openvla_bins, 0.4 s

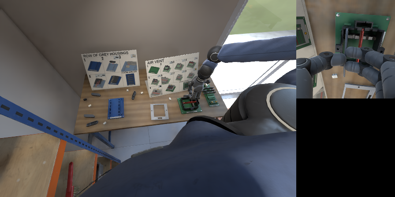R 325 -28 936, -6 53 84, 13 84 -52, 0, tips 0 -10 158, 15 9 160, -15 9 160. Camera 1719, 0 -53 -85

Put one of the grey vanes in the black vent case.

125 133 134 127 127 129 0 128 128 128 128 128 128 128 128 128
